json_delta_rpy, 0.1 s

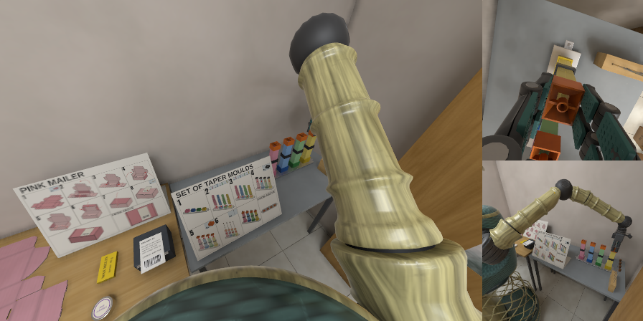R 849 -536 243, 0 0 -100, -94 -33 0, 35. Base. Camera 133 -13 721, 73 -11 -67, -15 -99 0

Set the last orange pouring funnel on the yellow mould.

{"arm": {"position": {"x": -0.1, "y": -0.2, "z": -0.5}, "grip": 0.26}}
